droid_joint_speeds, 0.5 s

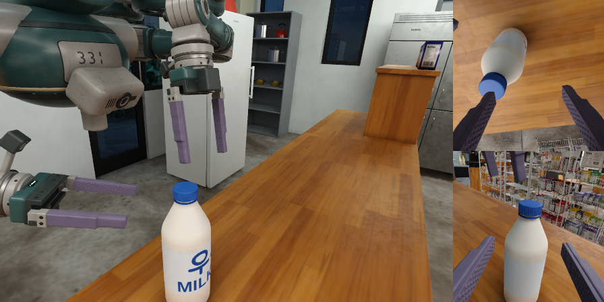R joints -18 55 -23 126 68 -1 149, 332 -105 1156, 72 67 -18, 68 -74 0, 80. L joints 90 17 -79 91 -101 92 -114, 393 21 1224, 23 -9 -97, 13 99 -6, 80. Torso joints 780. Camera 656 -317 1387, -50 79 -36, 83 55 3

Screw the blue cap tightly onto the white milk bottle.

[-0.09, 0.11, 0.03, 0.05, 0.00, 0.09, 0.04, 0.00, -0.06, 0.38, 0.01, 0.53, -0.17, -0.11, 0.15, 0.00, 0.000]
